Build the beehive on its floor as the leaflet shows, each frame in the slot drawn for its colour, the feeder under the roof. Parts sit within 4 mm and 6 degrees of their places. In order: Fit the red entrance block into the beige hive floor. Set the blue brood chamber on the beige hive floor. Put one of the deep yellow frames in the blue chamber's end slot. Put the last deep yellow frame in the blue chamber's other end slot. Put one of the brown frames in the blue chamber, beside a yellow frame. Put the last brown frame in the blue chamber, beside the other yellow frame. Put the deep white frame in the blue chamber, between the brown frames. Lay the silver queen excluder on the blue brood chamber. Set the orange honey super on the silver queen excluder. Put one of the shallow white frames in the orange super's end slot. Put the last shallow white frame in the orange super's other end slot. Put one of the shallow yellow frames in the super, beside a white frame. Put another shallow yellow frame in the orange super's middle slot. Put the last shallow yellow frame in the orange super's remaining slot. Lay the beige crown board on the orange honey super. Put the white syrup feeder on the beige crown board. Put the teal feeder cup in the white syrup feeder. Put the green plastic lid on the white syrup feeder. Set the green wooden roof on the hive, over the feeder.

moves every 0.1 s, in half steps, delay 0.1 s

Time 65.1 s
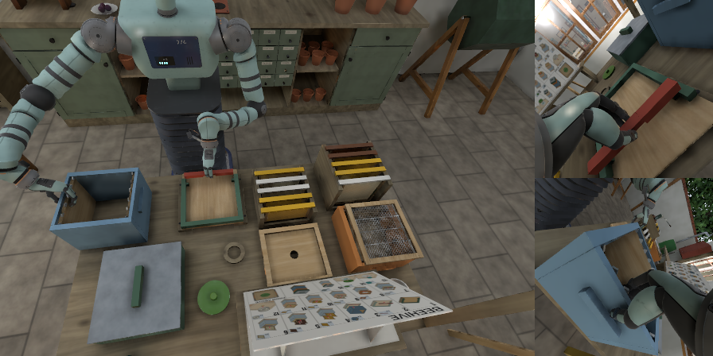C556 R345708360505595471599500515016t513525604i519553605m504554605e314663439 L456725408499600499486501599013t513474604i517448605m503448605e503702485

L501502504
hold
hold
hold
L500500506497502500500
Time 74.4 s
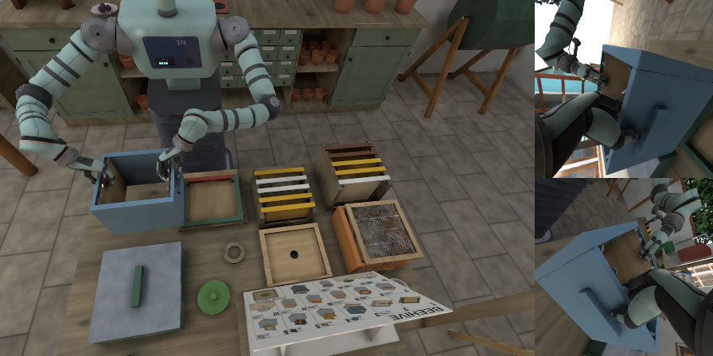C556 R383688368504596471599500515016t513526604i519554605m504554605e316659434 L436687377507585448599501515016t516475604i524447606m504447605e514661440

R604482526 L606484526
R604484526 L608486524
R604486526 L608486524
R604486526 L606490526
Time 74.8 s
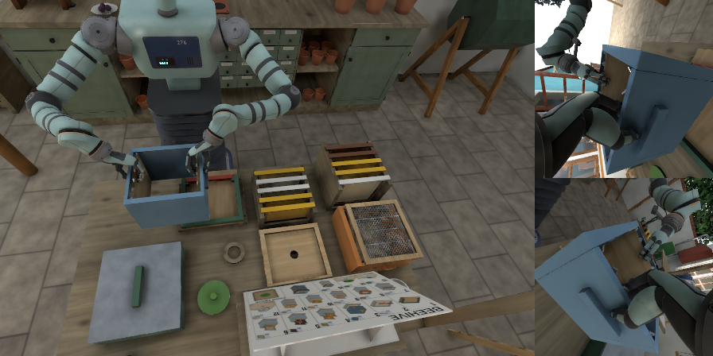C556 R409686374504596471599500515016t513526604i519554605m504554605e329660425 L461685382507585448599501515016t516475604i522447606m503446606e536656455

R601490526e572514469 L602494524
R594498524500498500500e572516475 L595498523
R579506522e562514482 L581504520
R561512518e549512490 L564512515t498475490
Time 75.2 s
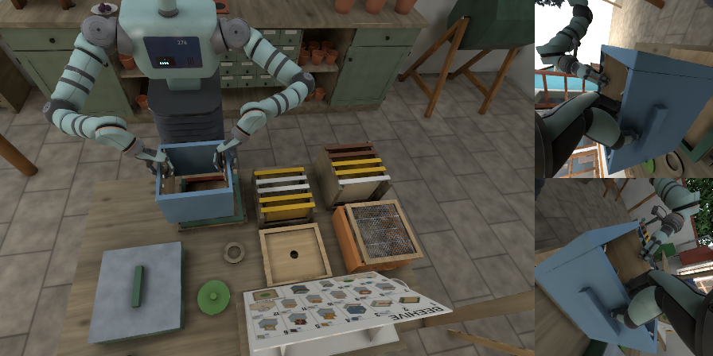C556 R429687378504596471599501516016t513526604i519554605m504554605e344663419 L482686387507585448599501515016t516475604i522447606m503447606e547652468

R536518512e530514498 L537520511
R513518507 L516520507
R501510504 L503510506
hold
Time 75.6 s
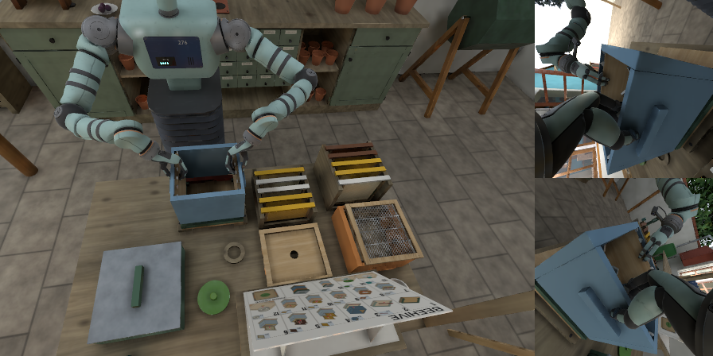C556 R435691379504596471599500516016t513526603i519554605m504554605e348665419 L487691388507585448599501515016t515475604i522447606m503447606e548653472

R496494504
hold
R496494504t504533483i498474488 L499494501
R493500504499502499500 L497498500499500499500
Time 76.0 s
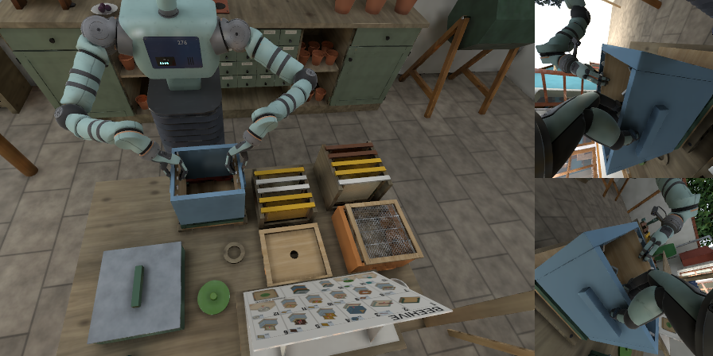C556 R435691379505596471599500516016t513526604i519554605m504554605e348666420 L487691388507585448599501515016t515476604i522447606m503447606e549653472

R490506504497502497500 L494502500499502496500i495521491m501510496
R492502503496502499500i501476489 L496500501499502496500
hold
hold
